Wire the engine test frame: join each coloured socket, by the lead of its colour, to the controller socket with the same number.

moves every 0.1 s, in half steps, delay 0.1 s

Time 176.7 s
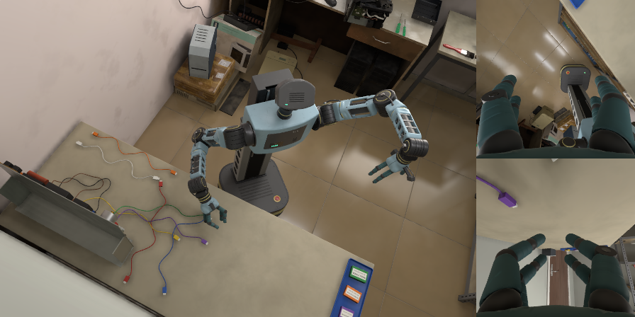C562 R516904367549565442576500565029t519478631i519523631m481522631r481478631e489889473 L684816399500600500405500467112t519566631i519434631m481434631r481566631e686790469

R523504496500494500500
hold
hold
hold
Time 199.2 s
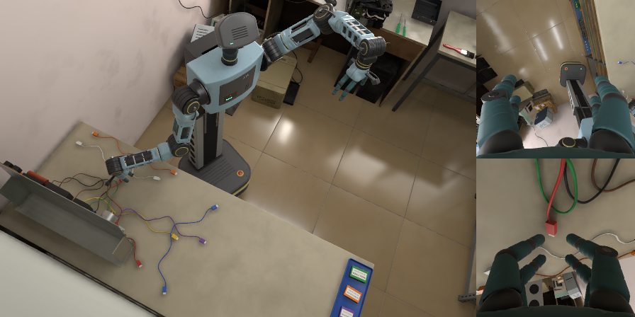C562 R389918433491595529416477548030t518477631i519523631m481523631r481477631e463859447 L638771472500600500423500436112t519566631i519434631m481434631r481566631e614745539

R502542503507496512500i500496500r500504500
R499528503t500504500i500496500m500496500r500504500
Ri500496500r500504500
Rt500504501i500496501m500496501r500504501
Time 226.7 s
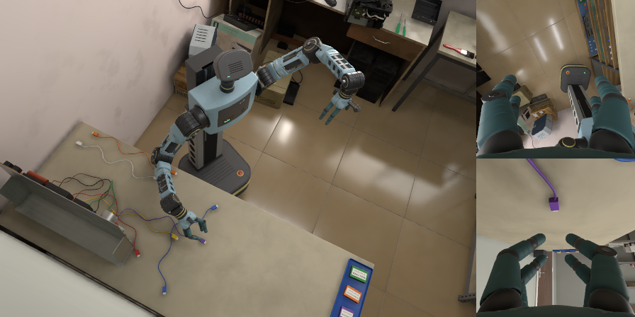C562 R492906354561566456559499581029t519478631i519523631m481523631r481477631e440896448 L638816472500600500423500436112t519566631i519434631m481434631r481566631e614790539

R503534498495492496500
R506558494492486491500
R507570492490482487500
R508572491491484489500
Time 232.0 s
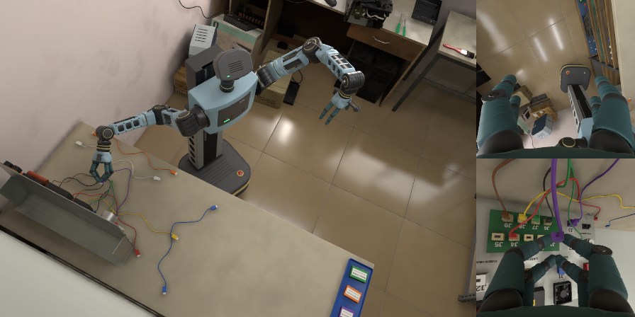C562 R368890413489553416599499487010t518490629i519516630m481504629r481496629e436880500 L638816473500600500423500436112t519566631i519434631m481434631r481566631e614790539

R424526389498536501500t500533477i500450450
R447540402498524501500
R464550428
R477548451
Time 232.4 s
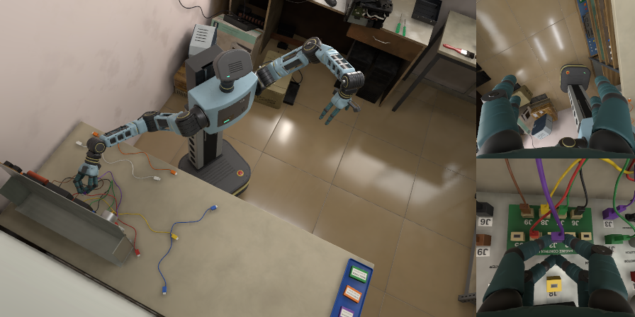C562 R353893397472552420594499466010t518490629i519516630m481504629r481496629e426879489 L638816472500600500423500436112t519566631i519434631m481434631r481566631e614790539

R487534473501504502500
hold
Rt501531480i500452454m500458456r500543455
Rt501529481i500456466m500462464r500539464
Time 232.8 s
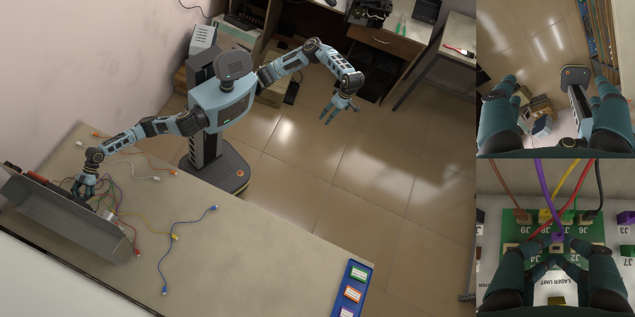C562 R350900390469552421593500463010t518490629i519516630m481504629r481496629e424881483 L638816472500600500423500436112t519566631i519434631m481434631r481566631e614790539

Rt500524486i500462475m500467473r500534473
Rt500519491i500469483m500473481r500527481
R499494498499500498500t500517492i500472486m500476484r500524484
R496484493497500495500t500517492
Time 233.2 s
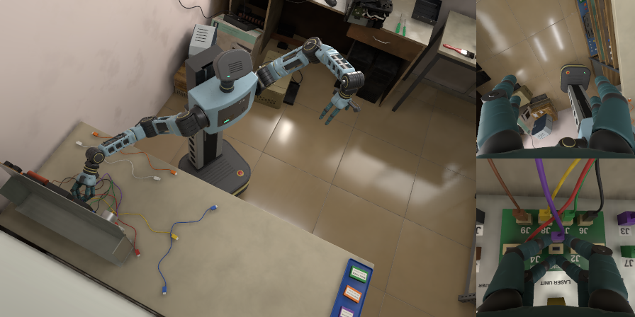C562 R350900390469552421593500463011t519489629i519517630m481505630r481495630e424881483 L638816472500600500423500436112t519566631i519434631m481434631r481566631e614790539

R494476490496500493500
R491476484496500493500
R491484484
R491490484
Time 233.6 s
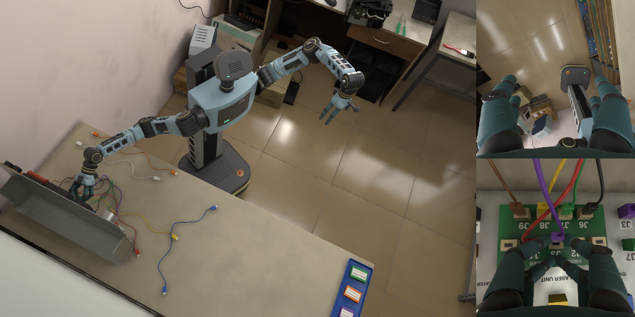C562 R349897388470552420593496463012t519489630i519517631m481505630r481495630e423880482 L638816472500600500423500436112t519566631i519434631m481434631r481566631e614790539

R493496488
hold
R496500493t500521489i500466480m500471479r500530478
Rt500524486i500461475m500466473r500534473
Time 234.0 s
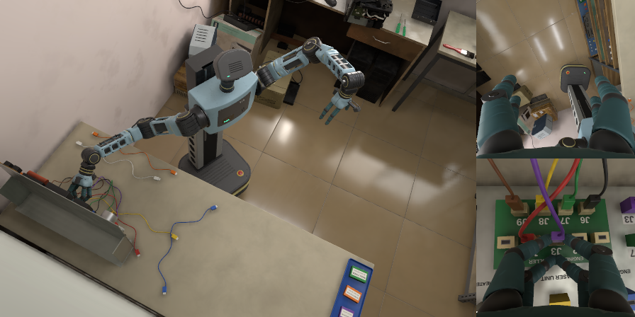C562 R348896387471552420593495463012t519489630i519517631m481505630r481495630e421879480 L638816473500600500423500436112t519566631i519434631m481434631r481566631e614790539

R496502493t500528482i500457469m500463467r500538467
Rt500530480i500454463m500460461r500541461
Rt499533476i500451456m500457454r500543454
Rt499534475i500450453m500457452r500544451
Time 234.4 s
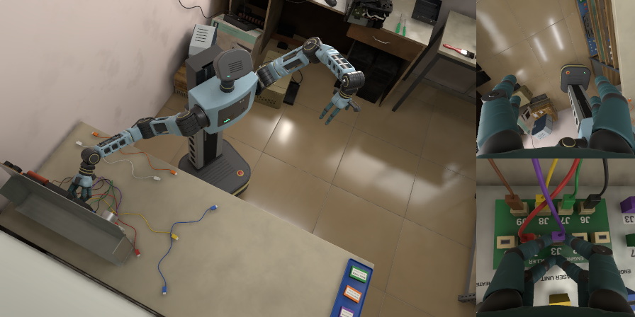C562 R348896386471552420593495463011t519490629i519517631m481504629r481495630e421879479 L638816473500600500423500436112t519566631i519434631m481434631r481566631e614790539

hold
hold
R493502488498500501500
R490504483497498502500
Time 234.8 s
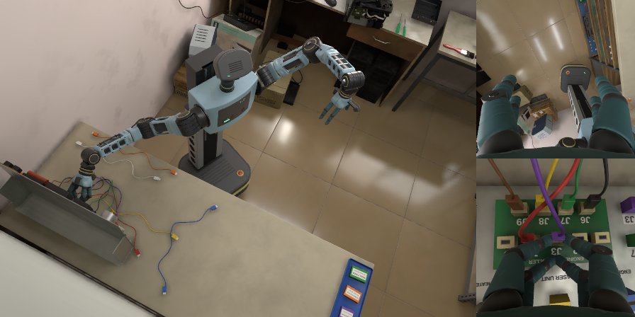C562 R348896386471552420593495463010t518490629i519517631m481504629r481495629e421879479 L638816473500600500423500436112t519566631i519434631m481434631r481566631e614790539

R489506476
R487508473495498503500
hold
hold
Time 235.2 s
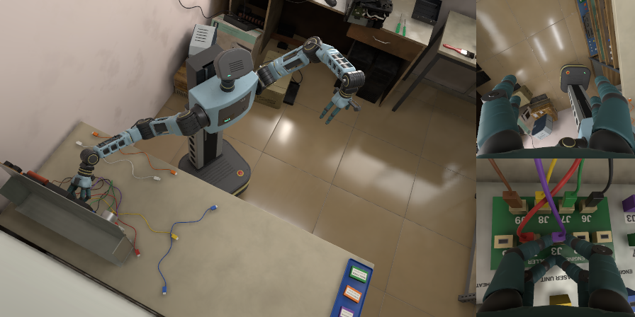C562 R347896385472551419593495464010t518491628i519517631m481504629r481495629e420878477 L638816473500600499423499436112t519566631i519434631m481434631r481566631e614790539

hold
hold
R496506489500500500500t500518490i500468482m500472480r500528480
R502504495502502499500t500499500i500499500m500501500r500501500
R505502497t500498500i500502500m500502500r500498500
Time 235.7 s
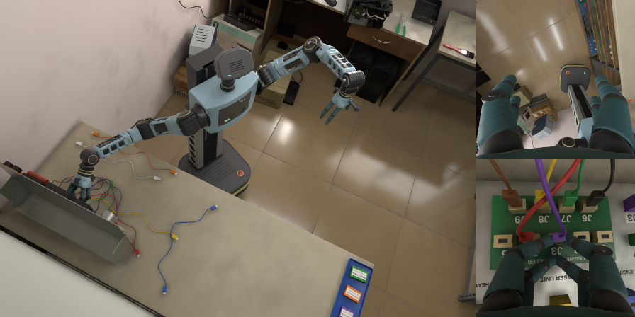C562 R347896385471551419593496464011t518491628i519518631m481504629r481495630e420878477 L638816473500600499423499436112t519566631i519434631m481434631r481566631e614790539

R507502501t500496500i500504500m500504500r500496500
Rt500497500i500504500r500496500
Ri500502500
Ri500497500
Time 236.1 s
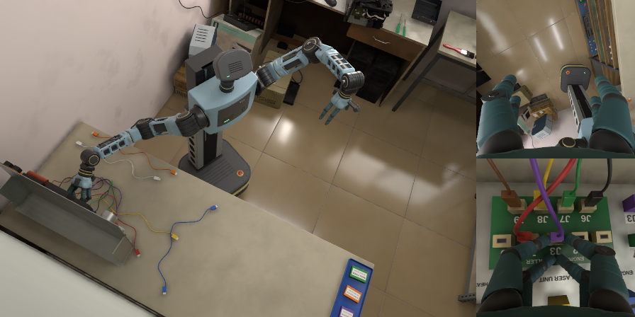C562 R348895385471552420593496463019t518486628i519521631m481509630r481492630e421878478 L638816472500600500423500436112t519566631i519434631m481434631r481566631e614790539

R503502505
R512498521501500502500
R524494542502498503500t500494501i500503500m500511500r500490500
R541484576501488506500t500489502i500506500m500514501r500486501
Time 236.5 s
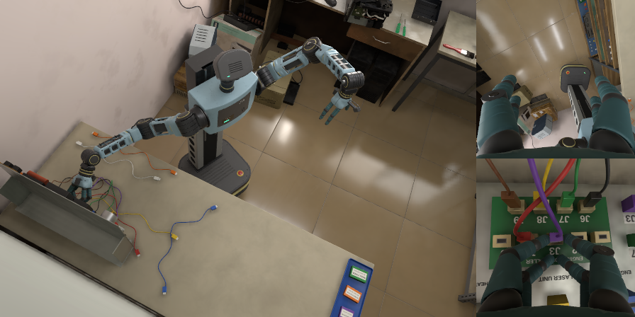C562 R348896385471552420593496463018t518485629i519519631m481509630r481490630e421879479 L638816472500600500423500436112t519566631i519434631m481434631r481566631e614790539

R554474603503476505500t500489502m500513501
R573468622503462505500t500496501r500492500
R592468618504452502500r500496500e552504567
R619478584503444501500e555520545
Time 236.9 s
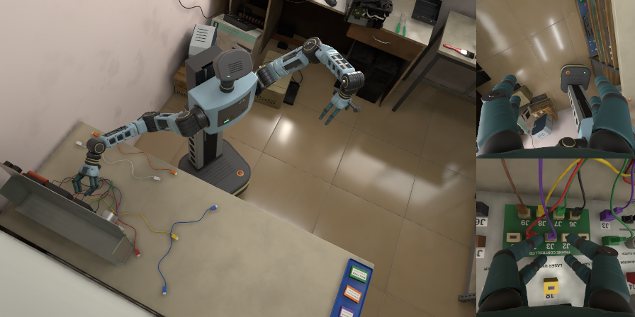C562 R356892400477553418596500473034t518474631i519524631m481523631r481477631e427879492 L638816472500600500423500436112t519566631i519434631m481434631r481566631e614790539

R642492544503440501500m500501500e552524528
R658504503504442502500e546524520
R663512479504444502500e541520516
R665514466504446502500
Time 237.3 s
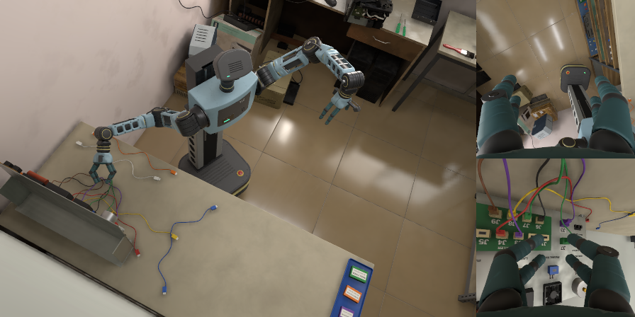C562 R378890411503554416600502504033t518475631i519525631m481524631r481475631e437882499 L638816472500600500423500436112t519566631i519434631m481434631r481566631e614790539

R665514462504446502500m500501500
R664514460504446502500
R664516460503446501500
R665516462503446501500
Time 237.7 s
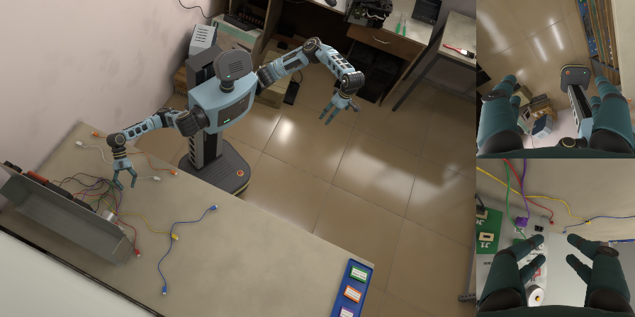C562 R407893406526557422594503533033t518475631i519525631m481525631r481475631e443885501 L638816472500600500423500436112t519566631i519434631m481434631r481566631e614790539

R665516462503446501500
R666516464504446502500
R665514462502448503500
R665514462502448503500
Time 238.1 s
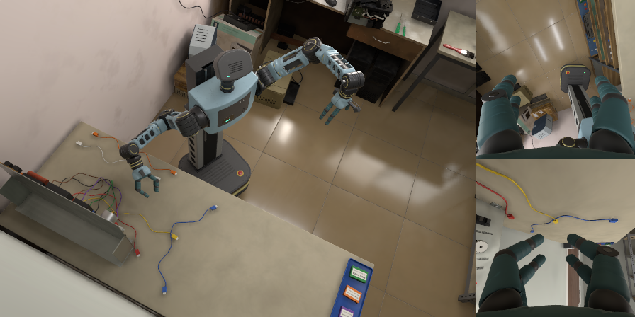C562 R435895400547559434580504560033t518475631i519525631m481525631r481475631e445888499 L638816472500600500423500436112t519566631i519434631m481434631r481566631e614790539

R665514462504448502500
R665514462504448502500e460512438
R665514462504448502500e455512420
R666514464504448502500
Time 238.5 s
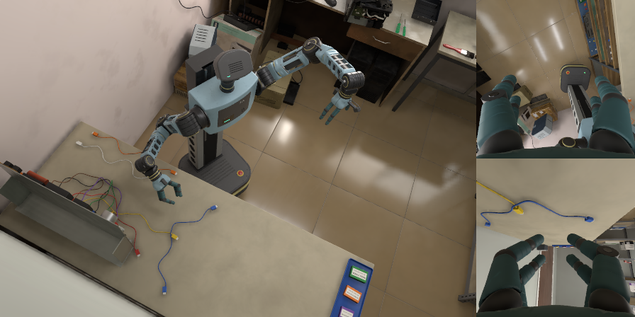C562 R463898394563561451559504581033t518475631i519525631m481525631r481475631e441891491 L638816472500600500423500436112t519566631i519434631m481434631r481566631e614790539

R666514464504448502500
R666516464502448503500
R666514464502448503500
R666514464502448503500e511512337
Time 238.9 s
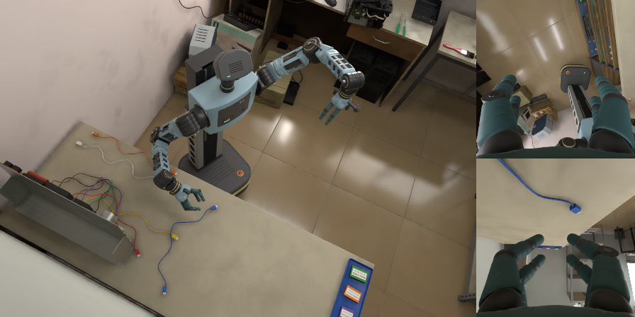C562 R491901388573563473532503595033t518475631i519525631m481525631r481475631e435894473 L638816472500600500423500436112t519566631i519434631m481434631r481566631e614790539

R665514462502448503500e533506332
R661514464502450503500e554500336
R652512464502452503500e571492349
R626510470502460503500
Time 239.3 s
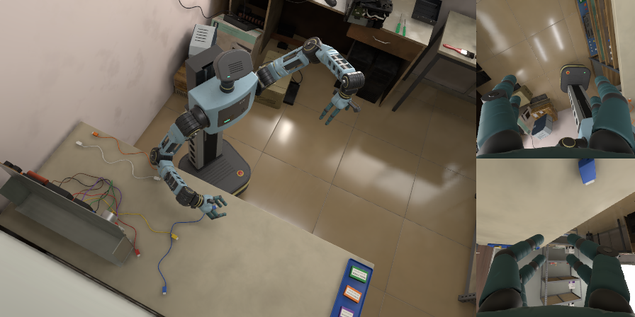C562 R520904383576564498502501600033t518475631i519525631m481525631r481475631e440895445 L638816472500600500423500436112t519566631i519434631m481434631r481566631e614790539

R594506479499470503500
R555502487
hold
hold
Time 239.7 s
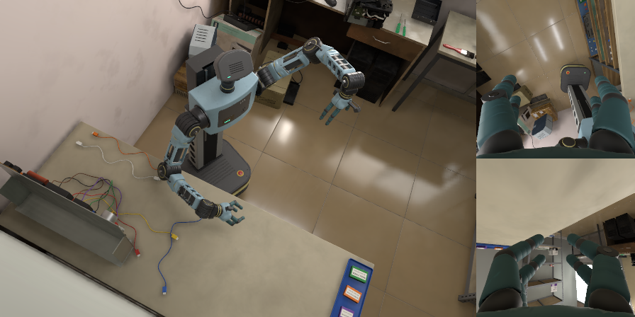C562 R538905379574566513483500598033t518475631i519525631m481525631r481475631e451894428 L638816472500600500423500436112t519566631i519434631m481434631r481566631e614790539

hold
hold
hold
B497498500
